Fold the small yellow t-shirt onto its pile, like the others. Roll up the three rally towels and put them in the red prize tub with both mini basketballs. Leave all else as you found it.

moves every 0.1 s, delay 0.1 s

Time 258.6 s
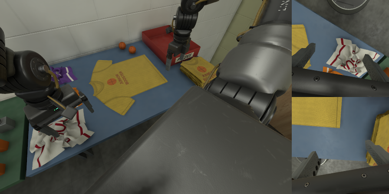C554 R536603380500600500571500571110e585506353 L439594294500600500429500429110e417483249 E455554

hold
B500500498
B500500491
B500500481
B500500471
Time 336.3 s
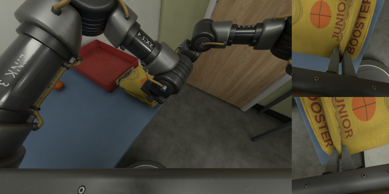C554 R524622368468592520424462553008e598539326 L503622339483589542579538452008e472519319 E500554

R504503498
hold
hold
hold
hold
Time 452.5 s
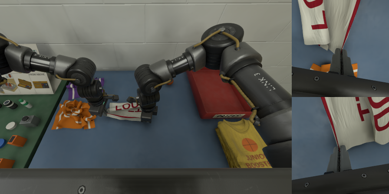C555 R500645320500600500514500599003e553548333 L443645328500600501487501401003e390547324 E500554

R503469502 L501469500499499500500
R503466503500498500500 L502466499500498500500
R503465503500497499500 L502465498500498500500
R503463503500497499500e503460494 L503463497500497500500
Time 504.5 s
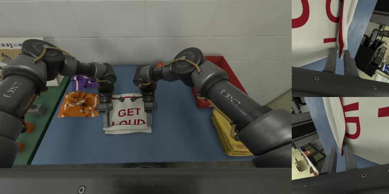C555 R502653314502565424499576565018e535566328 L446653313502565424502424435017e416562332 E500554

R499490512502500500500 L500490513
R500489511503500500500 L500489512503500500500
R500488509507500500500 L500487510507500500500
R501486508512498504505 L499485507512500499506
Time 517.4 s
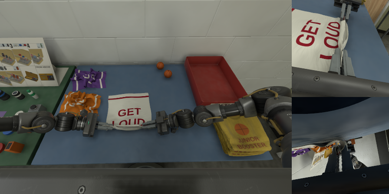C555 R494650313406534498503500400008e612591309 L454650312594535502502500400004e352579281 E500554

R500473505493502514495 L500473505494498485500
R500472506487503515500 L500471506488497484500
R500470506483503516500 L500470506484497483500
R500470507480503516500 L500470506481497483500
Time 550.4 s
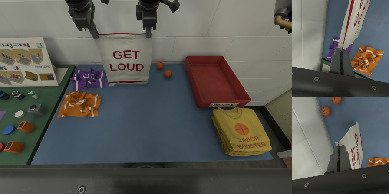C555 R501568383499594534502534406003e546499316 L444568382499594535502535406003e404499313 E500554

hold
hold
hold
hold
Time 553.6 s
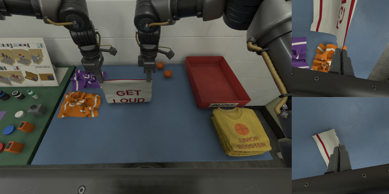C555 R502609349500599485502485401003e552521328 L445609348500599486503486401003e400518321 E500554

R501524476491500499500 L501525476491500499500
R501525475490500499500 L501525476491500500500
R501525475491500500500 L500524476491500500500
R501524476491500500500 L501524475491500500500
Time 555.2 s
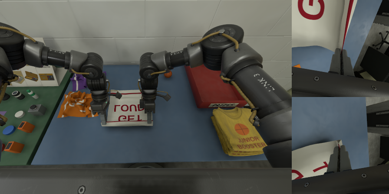C555 R502644312501584446502446416003e554555333 L446644310501584446502446416003e399549327 E500554

R501509481496500500500 L500509481496500500500
R501507482496500500500 L501507482497500500500
R501506483497500500500 L501506482497500500500
R501506487497500500500 L500505486497500499500
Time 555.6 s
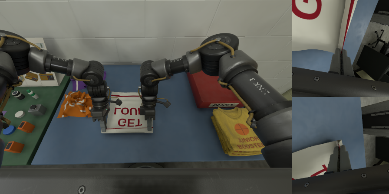C555 R503648304501581441502441419003e555560333 L446648303501581442502442419003e398554327 E500554

R500505491496500500500 L500505491496500500500
R500505497494500499500 L500505498494500500500
R500505503493500499500 L500505504492500500500
R501505508491500500500 L499505509491500500500
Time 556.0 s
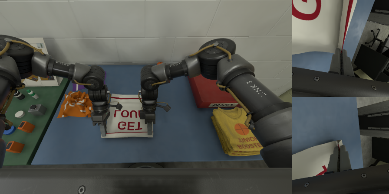C554 R503650302502577436502436423003e553563332 L446650300501577436502436423003e400557328 E500554

R500504510491500500500 L499505510491500500500
R500504510492500500500 L500504509493500500500
R500504509494500500500 L500504509494500500500
R500504508495500500500 L500504508495500500500
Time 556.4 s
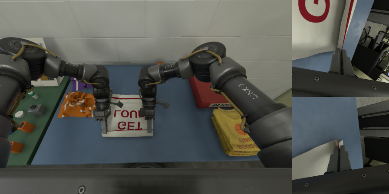C555 R503652305501569428502428431003e547565331 L446652304502570428502428431003e406560329 E500554

R500505508496500499500 L499504509495500500500
R500505509497500499500 L500504509
R500504508497500500500 L500504508498500500500
R500502505 L500503505
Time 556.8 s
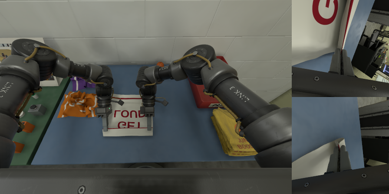C555 R503654309502565424501424435003e541566330 L446653307502565424502424435003e411562331 E500554

R500501502
hold
hold
hold
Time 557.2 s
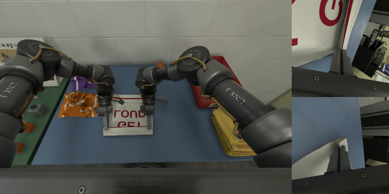C555 R503654310501564423501423436003e540567329 L446654308502565424502424435003e412562331 E500554

R500500501 L500500502
R500500503500500500510 L500500503499500500506
R500500503500500500507
hold
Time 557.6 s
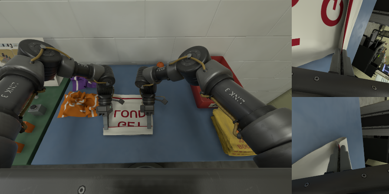C555 R503654311501564423501423436009e539566329 L446654309502564423502423436006e413562331 E500554

hold
R500499500500500500497
hold
R500500500500500500506
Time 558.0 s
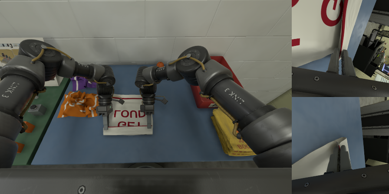C555 R503654311501564423501423436003e539566329 L446654309502564423502423436008e414562331 E500554

hold
hold
hold
R501499499500500500509 L500500500500500500510
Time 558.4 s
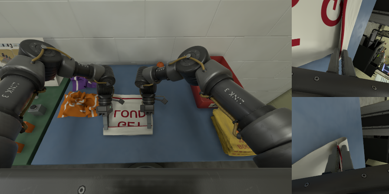C555 R503654311501564423501423436008e539566329 L446654309502564423502423436008e413562331 E500554

L500499500
R500499500
L500499500
hold
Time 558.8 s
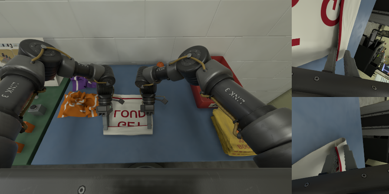C555 R502654311501564423501423436017e539566329 L446654309502564423502423436018e413562331 E500554

L500499501
R500498502 L500498502
R500495506501500500500 L500495506501500500500
R500492510502500500500 L500492509502500500500
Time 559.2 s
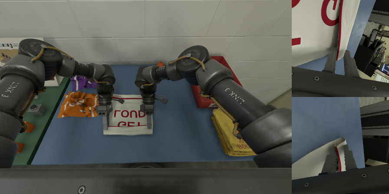C555 R502653312501565424501424435017e539565329 L446653310502564423502423436018e414561331 E500554

R500490512503500500500 L500490512503500500500
R500490511503500500500 L500490512504501500500
R500487510507500500500 L500487510507501500500
R501486507512500502509 L499486507512500499509
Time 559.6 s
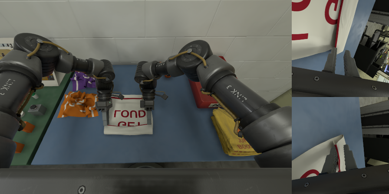C555 R502649316502569427501427431017e540561330 L446649315501569427501427431018e413556331 E500554

R503488501516504511500 L498488501517495490500
R503493496518508521519 L497492495519491480518
R503495493520511528500 L497494492521489473500
R503494492520512531512 L497495492522488470507
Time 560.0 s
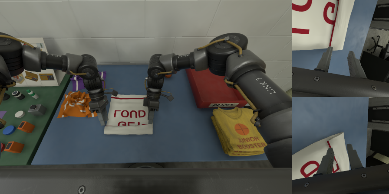C555 R503646316478582447509448415036e572560333 L445645314525582448495448415036e385552320 E500554

R502496492519512531500 L498498492521488471500
R501501492518511530507 L499501492520489472507
R499504492517510529500 L501504492519490472500
R500506492516510529506 L501506493518490472506
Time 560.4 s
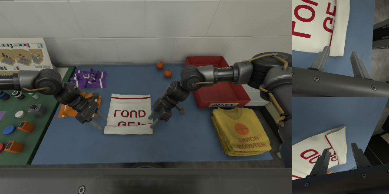C554 R504645313440575474511476404050e604572322 L445645311561575477494476403050e357560296 E500554

R500506492516510530500 L501506493518490471500
R500506493516510529500 L500505493518490472500
R501504495511508520500 L499504494513492480500
R501502498505504509500
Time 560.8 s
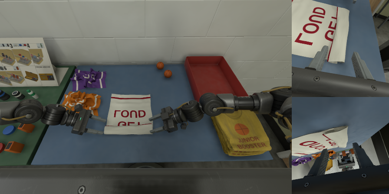C554 R504647310415552497503499400056e621589303 L445647309585552501502499400056e347569277 E500554

R500501500501501503500
hold
hold
R500500499
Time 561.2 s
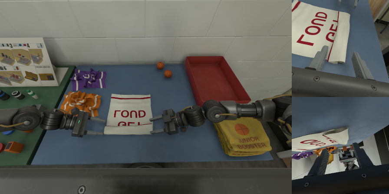C555 R504647310413550498502500400056e623591301 L445647309586550502503500400056e347570275 E500554

hold
L500500499
hold
hold
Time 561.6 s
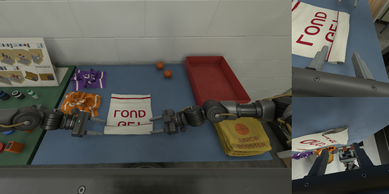C555 R504647310413550498502500400056e622591301 L445647308586550502503500400056e347570275 E500554

hold
R497504500500500501503 L504504500500500499500
R494508501500500503506 L508508501500500497500e505506509
R492511501500500503500 L511511501500500496500
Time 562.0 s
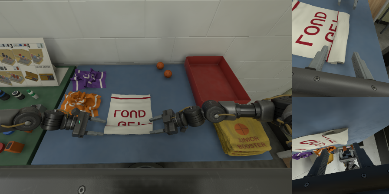C554 R503649310413549498502500400062e621592301 L447649309587549502503500400056e348571277 E500554

R492511501500500503500 L511510502501500497503
R492511500500500503500 L511511501500500497500
R491510500500500504500 L510510501500500497500
R493509500 L508510500
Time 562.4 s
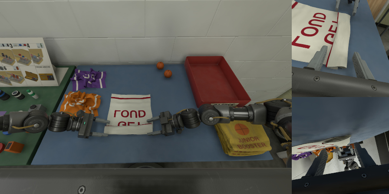C554 R499653310410545498503500400062e619597300 L451653309589545502502500400059e351576281 E500554

R495509501500500501503e493505502 L506509501
R497506500 L504506500
R498504500 L502504500
R499502499
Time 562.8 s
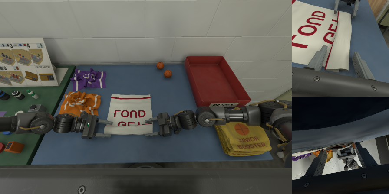C555 R498655311410544498503500400065e617599301 L453656309590544502502500400059e353578282 E500554

hold
hold
R500500500500500500486 L500500500500500500488
hold
hold
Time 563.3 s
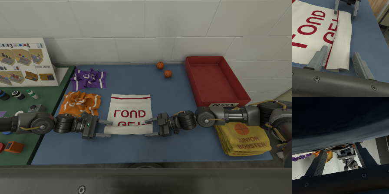C555 R498656311410544498503500400055e616599301 L453656309590544502503500400058e353578282 E500554

hold
hold
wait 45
R500500500500500500490 L500500500500500500490
R500500500500500500490 L500500500500500500490
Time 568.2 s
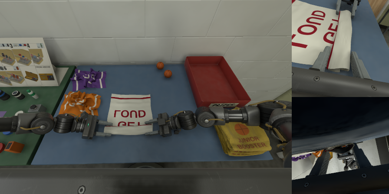C555 R498656311410544498503500400047e616599301 L453656309590544502503500400047e353578282 E500554

R500500500500500500490 L500499500500500500490
L500499500500500500497
hold
hold
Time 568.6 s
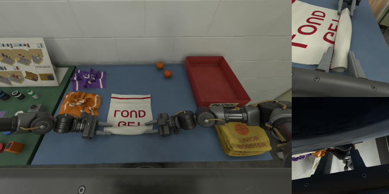C555 R498656311410544498503500400037e616599301 L453656309590544502503500400034e353578282 E500554

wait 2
R500500500500500500490 L500500500500500500490
R500500500500500500490
R500499500500500500490
R500499500500500500497
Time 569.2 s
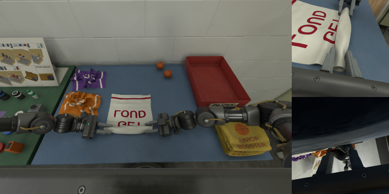C555 R498656311410544498503500400027e616599301 L453656309590544502503500400024e353578282 E500554

hold
hold
hold
hold
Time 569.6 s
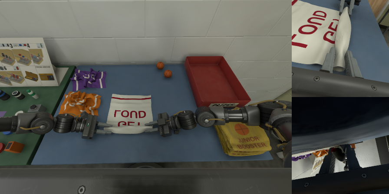C555 R498656311410544498503500400024e616599301 L453656309590544502503500400024e353578282 E500554

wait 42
R501500500500500500490 L500500500500500500490
L500500500500500500490
L500500500500500500490
R500500500500500500497
hold
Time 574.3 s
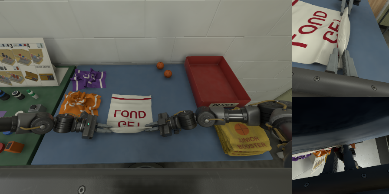C554 R498656311410544498503500400012e617599301 L453655309590544502502500400011e353578282 E500554

L500501500
R500501500500500500494 L500501500500500500494
R500501499500500500494 L500501500500500500494
R500501500
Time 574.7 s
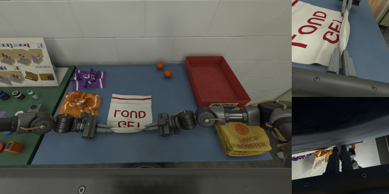C554 R498656311410543498503500400005e616599301 L453655309590544502502500400006e353578282 E500554

hold
hold
R500500500500500500490 L500502500500500501490
hold
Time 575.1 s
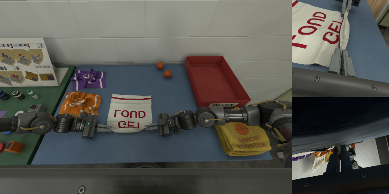C554 R498656311410543498503500400005e616599301 L453655309590543502502500400003e352578282 E500554

L499503501
R500501501
hold
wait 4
R500491503500500504500 L499494503500500496500
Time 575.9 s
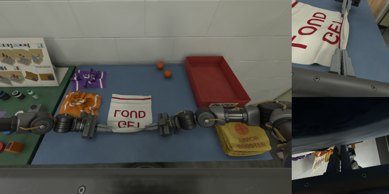C554 R498656311410543498503500400004e616599301 L453655309590543502502500400003e352578282 E500554

R500481506500500509500 L499484505500500491500
R500474507499500512500 L500476507500500488500
R500473506498500513500 L500473506499499487500
R501471507493502515500 L499471507494498485500
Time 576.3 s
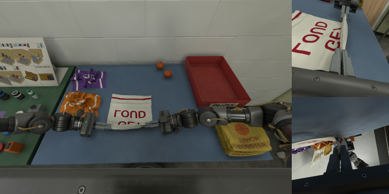C555 R497647313405531497502499400004e619599298 L453647311595531502503500400003e351578280 E500554

R502470509487503516500 L498470509488497484500
R502470509483503516500 L498471509484497483500
R502470510480503515500 L497471510481497483500
R503474511470503512500 L496474510470497486500
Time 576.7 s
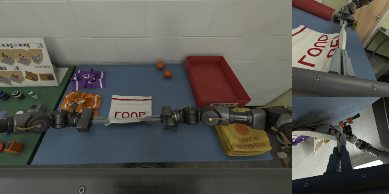C555 R498635316400509497501479402004e621601295 L453635315600509502504479402003e351580277 E500554

R503477512458502509500e501504496 L496477511458498489500
R503486509449502504500e501503497 L497486509449498493500e500502498
R502494506445501501500 L497494506445499496500
R502499504444501499500 L498498504445499498500
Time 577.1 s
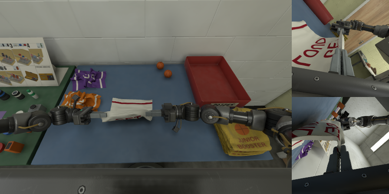C555 R498628320400500497502424435004e621603293 L452628318600500502501424435003e351581276 E500554

R502500504444500498500 L498500503444500499500
R502500504443500498500 L498500503443500499500
R502500504443500498500 L498500503443499499500
R502500503443501498500e500504495 L498500503444499499500
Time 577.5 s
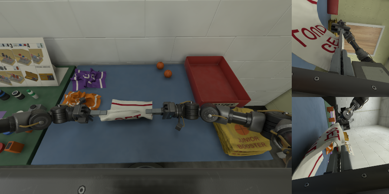C555 R498628321400500497500400506004e620606291 L452628320600500502500400506003e351583275 E500554

R502499503444501498500 L498499503445499498500
R502500503444500498500 L498499503444500498500
R502500504444500498500 L498500504444500499500e500501499
R501500504444500498500 L498500504444500499500e500501500
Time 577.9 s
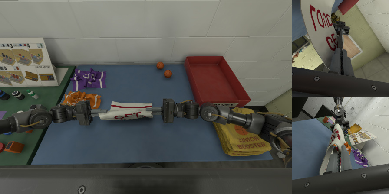C554 R498628322400500497498432573004e620608290 L452628321600500502498432573003e351585274 E500554

R501500504447500498500 L498500503447500499500e500501499
R501501502466500498500 L498500502465500499500
R502500501484500499500 L498500501484500500500
hold
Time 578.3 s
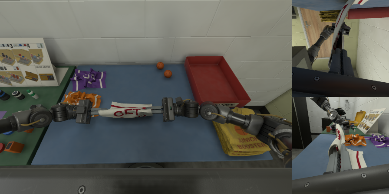C555 R498628323400500497497475597004e619609289 L452628322600500502498475597003e351585274 E500554

hold
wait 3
R501502500 L499501500
hold
Re500494499 Le502496501
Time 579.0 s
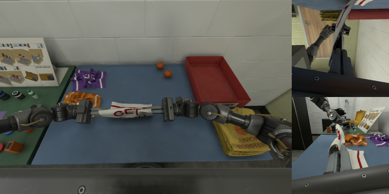C555 R498628323400499497497476597004e619610289 L452628322600500502498476597003e351585274 E500554

Re498489499 L498501500e503493501
Re497487498 Le505491502
Re496487497 Le506491503
Re495486497 L499502500e506490503
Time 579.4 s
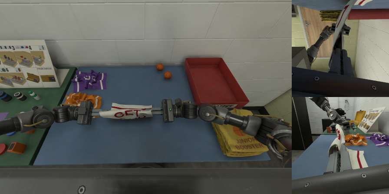C555 R498633323400499497497476597004e617610288 L452633322600499502498476597003e353588275 E500554

Re495485498 Le507490503
Re495486498 Le507490503
Re494486498 Le507490503
Re495487498 L499501499e506491502
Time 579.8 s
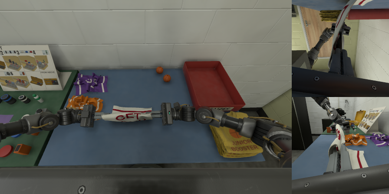C555 R498641323400499497497476597004e614613288 L452641322600500502498476597003e356592276 E500554

Re496489499 Le505492501
R502501500e497491499 Le504494501
Re499494499 L499500500
hold
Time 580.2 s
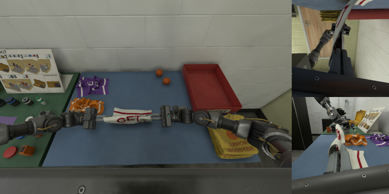C555 R498647323400499497497476597004e613615287 L452647322600500502498476597003e358596277 E500554

L498501500
hold
hold
hold
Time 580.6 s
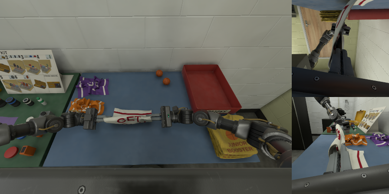C555 R498647323400499497497476597004e613616287 L452648322600500502498476597003e358596277 E500554

L499500500
hold
R501501501485501499500 L499500500485500500500
R501501501462500498500 L498500500461500499500
R501500500443500498500 L498500499443500499500
R501500500436500498500 L498500500437500499500
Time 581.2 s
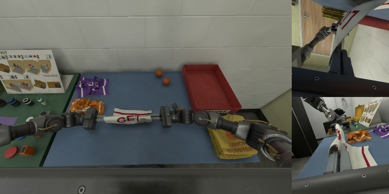C555 R498647323400499497497518598004e612618285 L452647322600500502498519598003e358598275 E500554

R501501499436500498500 L499500500436500499500
R502501500437500498500e496507492 L499501500436500498500e501505494
R502501500436500497500 L499501500436500498500
R501500500436499498500 L499500500437500499500
